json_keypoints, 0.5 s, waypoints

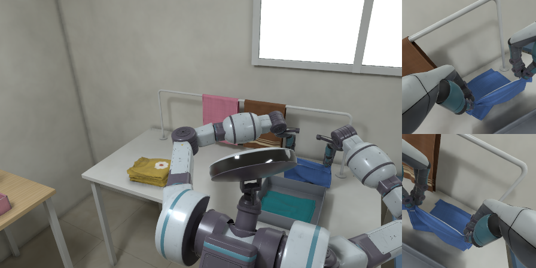R 902 -154 970, 0 14 -99, 100 6 1, 0, tips 20 50 154, 30 65 155, 6 65 154. L 901 30 984, 0 -14 -99, -100 4 0, 0, tips 20 -46 154, 30 -62 155, 6 -61 154. Base. Camera -553 -242 1816, 78 43 -44, 46 -88 -4
{"right": {"points": [901.3, -171.0, 1088.4, 891.8, -154.7, 969.4, 911.8, -153.6, 969.7], "thumb": [20.1, 49.7, 153.7], "index": [30.0, 64.5, 155.3], "middle": [5.6, 64.5, 154.1]}, "left": {"points": [900.7, 46.6, 1103.2, 890.5, 30.7, 984.3, 910.5, 29.9, 984.4], "thumb": [20.2, -46.3, 154.2], "index": [29.8, -61.6, 154.5], "middle": [5.6, -61.0, 154.2]}, "base": [0.0, 0.0, 0.000]}

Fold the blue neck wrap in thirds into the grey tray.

{"right": {"points": [929.2, -170.7, 1068.8, 915.6, -154.1, 950.4, 935.6, -153.4, 949.8], "thumb": [23.5, 69.9, 146.5], "index": [29.1, 51.3, 149.6], "middle": [5.7, 59.6, 151.5]}, "left": {"points": [932.7, 47.8, 1082.1, 917.4, 31.5, 963.7, 937.4, 30.2, 963.1], "thumb": [23.4, -64.2, 148.4], "index": [29.0, -50.7, 150.9], "middle": [6.0, -58.0, 152.5]}, "base": [0.0, 0.1, 0.000]}
